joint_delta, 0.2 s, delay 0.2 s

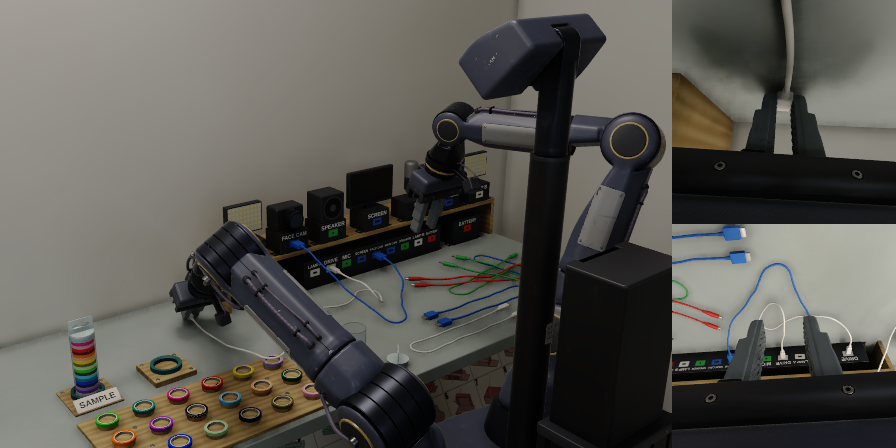R joints -11 -2 10 100 -25 73 23, 406 -201 1049, 31 0 -95, 0 100 0, 32. L joints 2 58 16 64 -61 29 34, 759 138 821, 66 -8 -75, 12 99 0, 12. Torso joints 396. Base. Camera -691 889 1593, 74 -58 -34, -62 -79 0

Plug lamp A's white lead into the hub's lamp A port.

L492447553459559598421488 B500500500
